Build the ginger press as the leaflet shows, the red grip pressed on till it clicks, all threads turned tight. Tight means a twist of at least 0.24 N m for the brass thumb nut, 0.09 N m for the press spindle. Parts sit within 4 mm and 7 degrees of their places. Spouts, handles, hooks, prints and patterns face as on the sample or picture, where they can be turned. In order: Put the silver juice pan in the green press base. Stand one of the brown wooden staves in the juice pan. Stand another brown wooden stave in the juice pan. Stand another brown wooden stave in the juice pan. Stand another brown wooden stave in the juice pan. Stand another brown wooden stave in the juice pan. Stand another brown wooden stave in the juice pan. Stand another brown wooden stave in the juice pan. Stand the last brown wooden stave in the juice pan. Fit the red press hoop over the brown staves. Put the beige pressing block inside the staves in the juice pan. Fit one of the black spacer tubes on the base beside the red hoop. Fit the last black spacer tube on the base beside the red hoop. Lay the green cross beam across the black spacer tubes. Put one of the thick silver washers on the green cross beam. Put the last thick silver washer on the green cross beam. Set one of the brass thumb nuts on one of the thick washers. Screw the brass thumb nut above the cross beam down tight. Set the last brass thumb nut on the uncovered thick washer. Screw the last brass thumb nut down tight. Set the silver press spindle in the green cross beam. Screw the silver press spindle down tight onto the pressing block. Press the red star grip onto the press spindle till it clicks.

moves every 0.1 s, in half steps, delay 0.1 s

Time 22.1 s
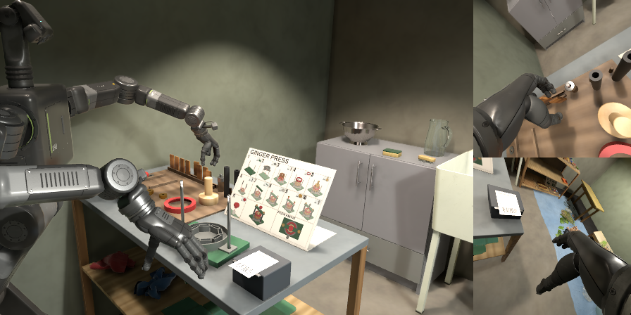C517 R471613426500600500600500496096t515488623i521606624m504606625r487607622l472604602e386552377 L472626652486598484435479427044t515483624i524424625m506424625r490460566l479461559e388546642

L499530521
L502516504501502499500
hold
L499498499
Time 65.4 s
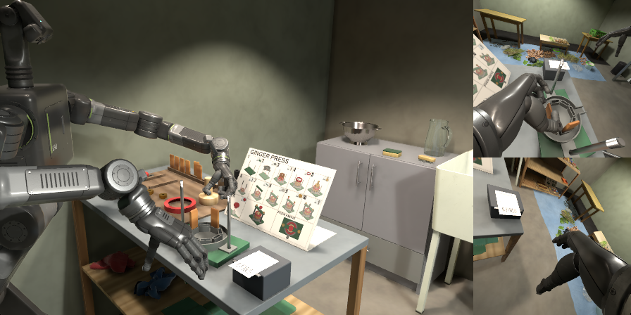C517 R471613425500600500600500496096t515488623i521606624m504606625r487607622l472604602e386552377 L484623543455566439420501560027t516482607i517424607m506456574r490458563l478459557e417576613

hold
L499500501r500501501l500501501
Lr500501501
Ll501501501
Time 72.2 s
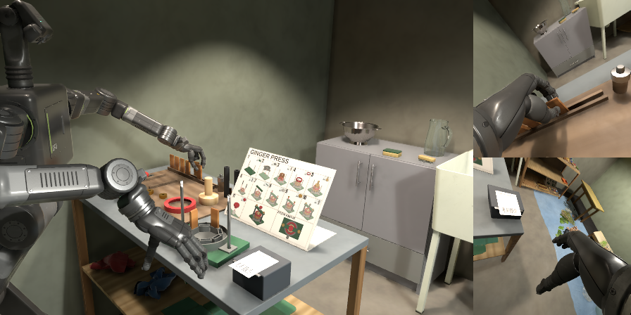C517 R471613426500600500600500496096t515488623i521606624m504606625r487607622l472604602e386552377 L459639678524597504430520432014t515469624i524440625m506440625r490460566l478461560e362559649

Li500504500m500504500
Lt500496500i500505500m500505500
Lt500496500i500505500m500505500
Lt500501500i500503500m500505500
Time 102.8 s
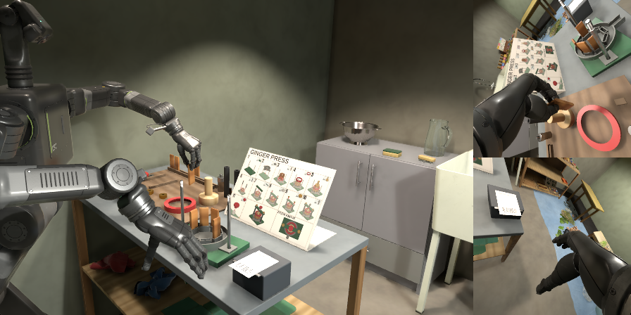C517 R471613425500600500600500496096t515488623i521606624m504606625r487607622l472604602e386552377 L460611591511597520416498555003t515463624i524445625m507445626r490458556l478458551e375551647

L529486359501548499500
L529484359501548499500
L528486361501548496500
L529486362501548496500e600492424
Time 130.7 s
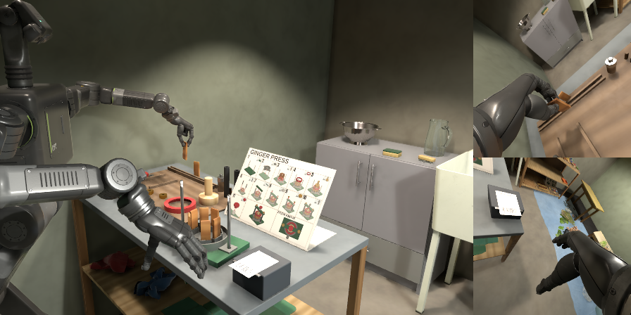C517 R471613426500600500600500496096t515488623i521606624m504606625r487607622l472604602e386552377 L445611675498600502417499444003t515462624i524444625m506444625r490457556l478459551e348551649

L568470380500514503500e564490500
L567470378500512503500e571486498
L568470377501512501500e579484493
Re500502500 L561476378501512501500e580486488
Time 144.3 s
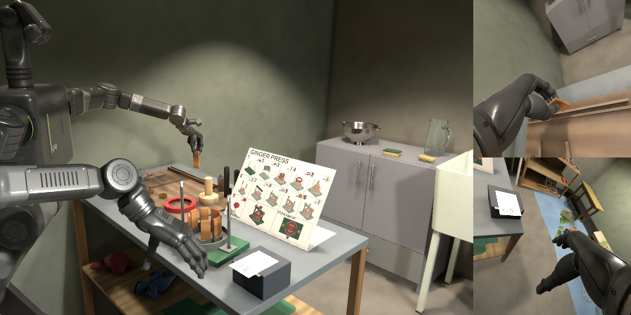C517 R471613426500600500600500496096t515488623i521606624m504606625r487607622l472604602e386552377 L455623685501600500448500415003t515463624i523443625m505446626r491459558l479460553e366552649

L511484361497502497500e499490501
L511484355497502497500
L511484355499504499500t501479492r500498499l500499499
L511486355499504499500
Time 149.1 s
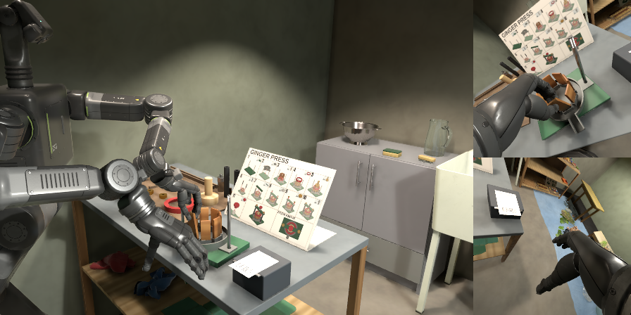C517 R471613425500600500600500496096t515488623i521606624m504606625r487607622l472604602e386552377 L468629523513599495431505428003t514463624i523443625m505445626r490457556l478458551e434557581

L499500501502500504500
L503502500503500508500
L508504497505500513500
L510508496506500514500
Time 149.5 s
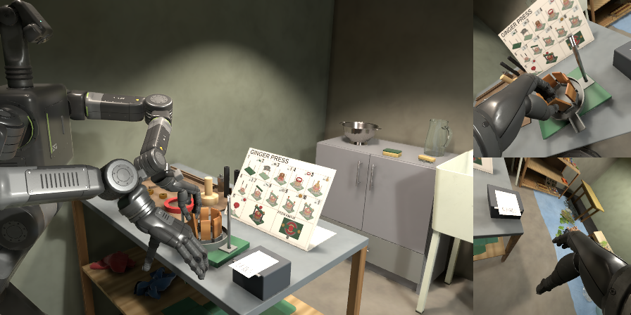C517 R471613425500600500600500496096t515488623i521606624m504606625r487607622l472604602e386552377 L468630523510599496431504428003t514463624i523443625m505445626r490457556l478458551e434557580

L511512494506500514500
L510514496506500511500e502500477
L507514498
L503512500501500501500
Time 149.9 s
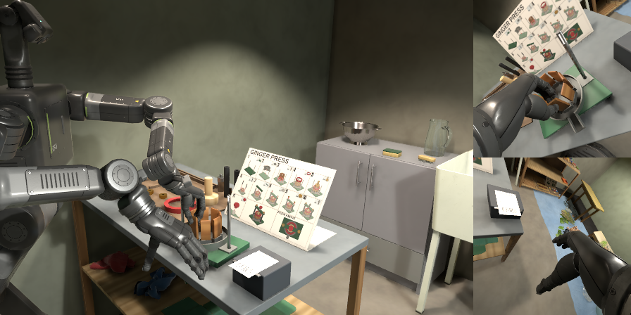C517 R471613425500600500600500496096t515488623i521606624m504606625r487607622l472604602e386552377 L470632522500600500430501428003t514463624i523443625m505445626r490457556l478458551e435558576

L499508501
hold
hold
Lt500490496i499505498m500506497
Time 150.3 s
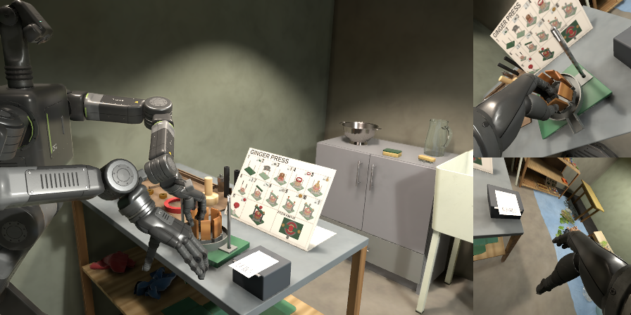C517 R471613425500600500600500496096t515488623i521606624m504606625r487607622l472604602e386552377 L470634522500600501430501428003t514463624i523443625m505445626r490457556l478458551e435558575

Lt499500500i500501500m500501500
L499496501t500501500i500499500m500499500
Lt500501500i500498500m500498500
L497486503t500501500i500497500m500497500
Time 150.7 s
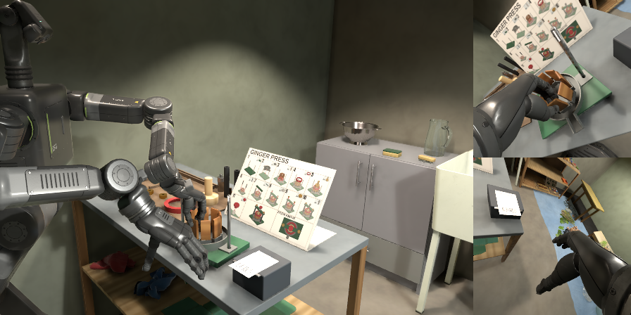C517 R471613425500600500600500496096t515488623i521606624m504606625r487607622l472604602e386552377 L470634522500600501430501428007t514465625i523442625m505444626r490457556l478458551e435558575

L499470504t500502500i500497500m500497500
L500442506t501507499i500492500m500491499r500502504l500501503
L499422513t501506500i500494501r500501504
L501424537499498501500m501494500r500502507l501502506e497452535
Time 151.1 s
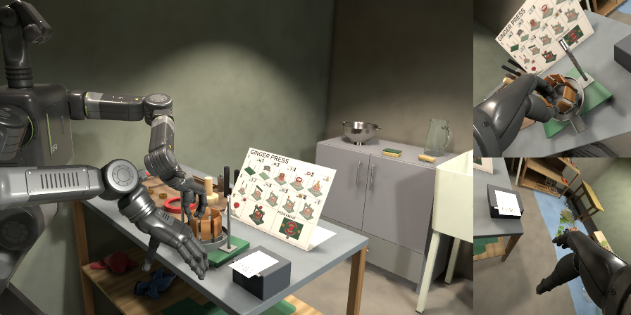C517 R471613425500600500600500496096t515488623i521606624m504606625r487607622l472604602e386552377 L471624523500600501430501428019t515470624i523435625m505436625r490458559l478459553e435553578

L503444569499496501500m501498500l500501504e490456560
L507474606500492500500r500500504l500500503
L507496631500490500500r500500502l500500502
L507510640500490500500r500500502
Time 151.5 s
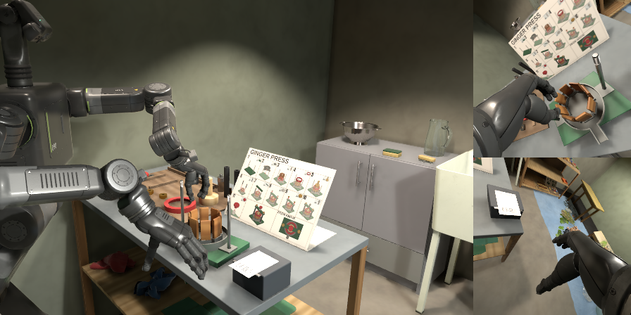C517 R471613425500600500600500496096t515488623i521606624m504606625r487607622l472604602e386551377 L472617537500600501433500426023t515472624i523434626m506434625r490459563l478460557e433547588

L502514640499492499500e454496606
L486528630500492500500r500500502l500500501e451502594
L466540622500492500500r500501501e447510587
L449554611500492500500e441520585
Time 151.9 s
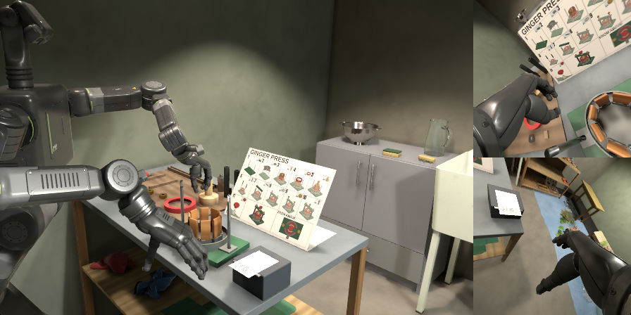C517 R471613425500600500600500496096t515488623i521606624m504606625r487607622l472604602e386552377 L471622564500600500438500422023t515472624i523434626m506434625r490459566l478460559e424547610

L436564610500492500500e434526584
L432568606500492500500l501501501e431530575
L432568606500492500500e427524571
L433566602499492499500e425524561
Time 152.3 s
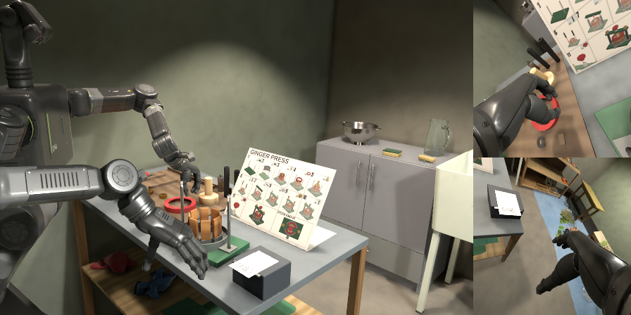C517 R471613425500600500600500496096t515488623i521606624m504606625r487607622l472604602e386552377 L459634586500600500442500419023t515472624i523434626m506434625r490460566l479461559e411552626

L438562593500494500500e429518554
L451548575500496500500
L469532550
L485512524500498500500
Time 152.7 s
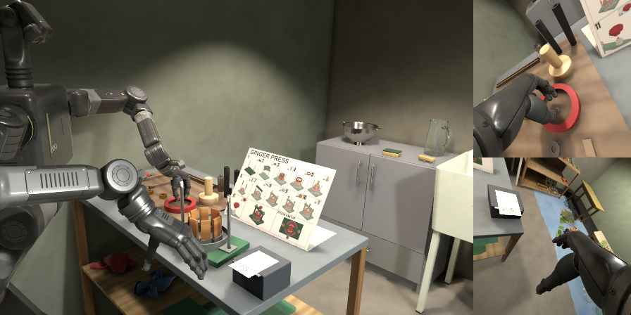C517 R471613425500600500600500496096t515488623i521606624m504606625r487607622l472604602e386552377 L447646604500600499445500416023t515472624i523434626m506434625r490460566l479461560e395556638

hold
hold
hold
hold
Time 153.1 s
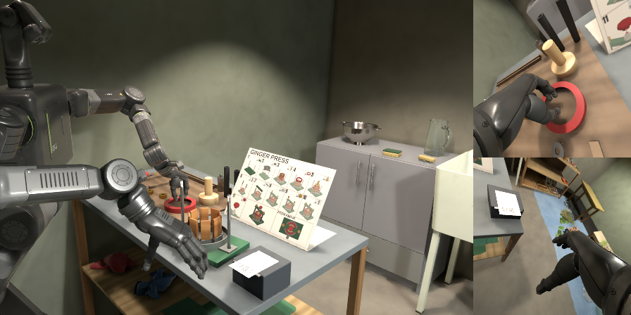C517 R471613425500600500600500496096t515488623i521606624m504606625r487607622l472604602e386552377 L446647604500600500446500416023t515472624i523434626m506434625r490460566l479461560e395557638

hold
hold
L501500501
hold
L500500500
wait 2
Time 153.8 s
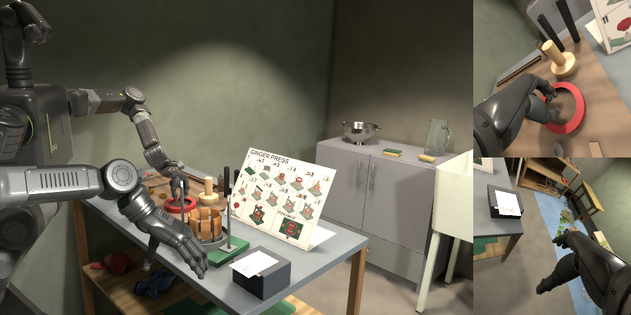C517 R471613425500600500600500496096t515488623i521606624m504606625r487607622l472604602e386552377 L446647604500600500446500416023t515472624i523434626m506434625r490460566l479461560e395557638

Lt500502500i501497500
Lt500516502i501480500m500489501r500499505l500500501
Lt499538498i500459494m500466498r498492526l500500515
Lt499553488i499445484m499452492r496456548l497480540
Lt499548481i497459484m498450484r495417536l492438539
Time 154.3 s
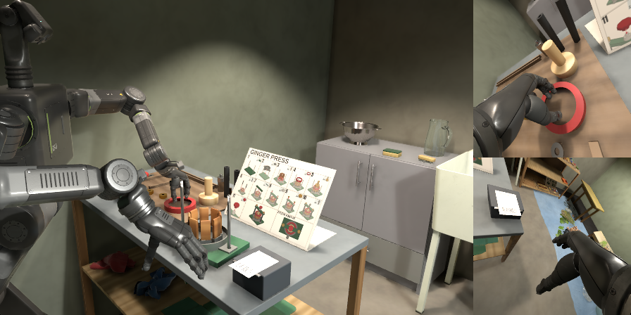C517 R471613425500600500600500496096t515488623i521606624m504606625r487607622l472604602e386552377 L446647604500600500446500416053t515487626i524415626m506423626r489460573l479462563e395557638

Lt500530483i497475486r499424515l489416510
Lt501513489i498490493r499452494l490434486
Lm499493495r501481491l498468479
Lt501502498r500490494
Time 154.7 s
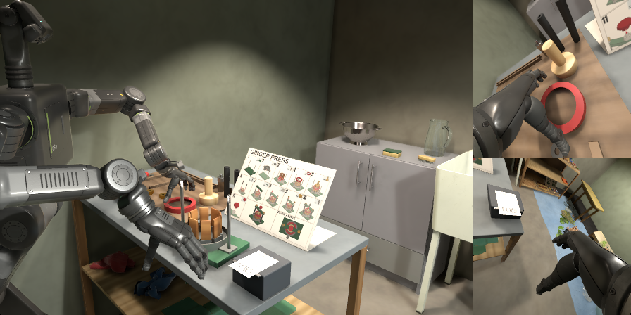C517 R471613425500600500600500496096t515488623i521606624m504606625r487607622l472604602e386552377 L446647604500600500446500416096t514534608i521372608m504374611r487379610l468384593e395557638

L500504503t500496504i500504504m500503503r500500501l503500500
L500514503t500496505
L500528503i500505504
L500538500t500499500i500502501m500501500
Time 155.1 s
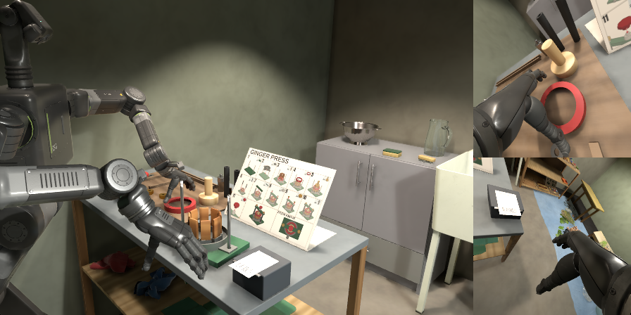C517 R471613425500600500600500496096t515488623i521606624m504606625r487607622l472604602e386552377 L446648605500600500446500416096t515533609i521374610m504374612r487373608l470378588e395557638

L500536500t500495503i500504503m500502501
L499526501t500499500i500501500m500500501e497526497
L500514503t500495503i500503502m500502501e493518502
Lt500502500i500498499m500499500e493512502
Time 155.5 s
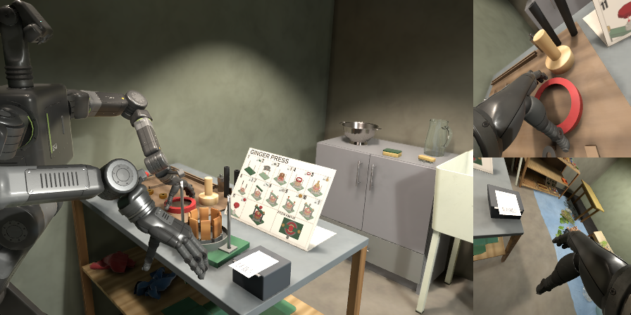C517 R471613425500600500600500496096t515488623i521606624m504606625r487607622l472604602e386552377 L447655605500600500445500416096t515529612i521378613m504376613r488375609l471379589e396562637

Lt500502500
Li500498499m500499500
Lt500501499
Lt500497501i500504503m500503502r500502502l501503503
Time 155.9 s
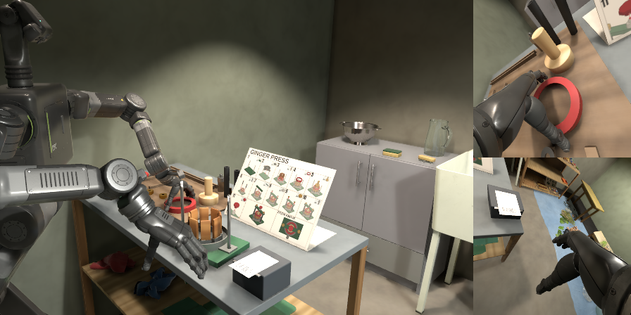C517 R471613425500600500600500496096t515488623i521606624m504606625r487607622l472604602e386551377 L447656605500600500446500416096t515531612i521376612m504375613r488375609l471379589e395563637

Lt500495503i500506504m500505504r500504504l501505505
Li500506504m500505504r500505504
Li500505504m500505504r500505504l501504504
Lt500504497i500504503m500505503r500506504l500505504
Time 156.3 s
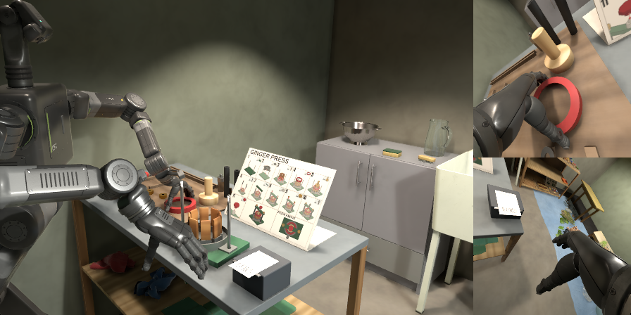C517 R471613425500600500600500496096t515488623i521606624m504606625r487607622l472604602e386551377 L447656605500600500446500416096t515527614i521381616m504380617r488379613l472384593e395563637

Lt500504497i500499499m500506503r500506504l500505504
Lm500505503r500506504l500505504
Lm500505503r500505503l500505504
Li500501501m500499500l500502502
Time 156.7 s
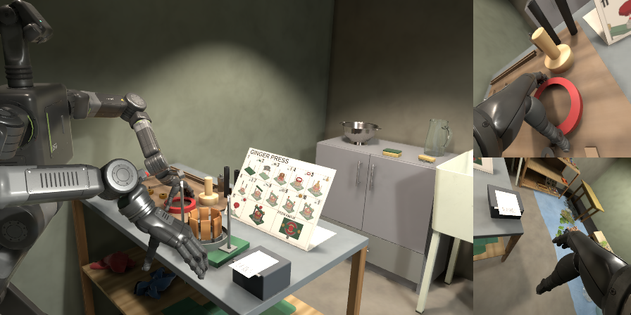C517 R471613425500600500600500496096t515488623i521606624m504606625r487607622l472604602e386551377 L447656605500600500446500416096t515531612i521381616m504386621r488386618l472390598e395563637

Lt500495503i500504502m500501499
Lt500490506i500507504m500502500
Lt500487507i500509504m500505501
L500496500
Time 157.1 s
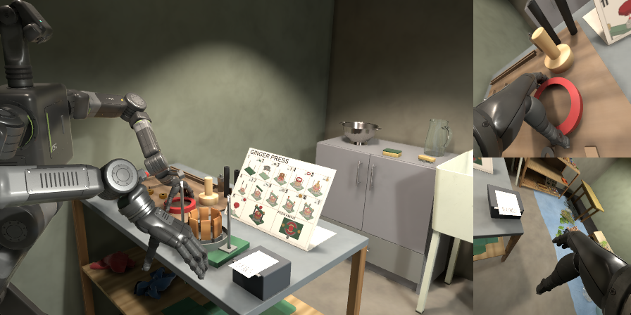C517 R471613425500600500600500496096t515488623i521606624m504606625r487607622l472604602e386551377 L447656605500600500446500416096t515526615i521384618m504386620r488388619l472391599e395563637

L499486501t500489504i500512505m500510503r500504502l500503502
L500470500m500511503
L501436501t498491503i500513506m500511504l500503502
L504406498t497491503m500511503r500503501e481456517
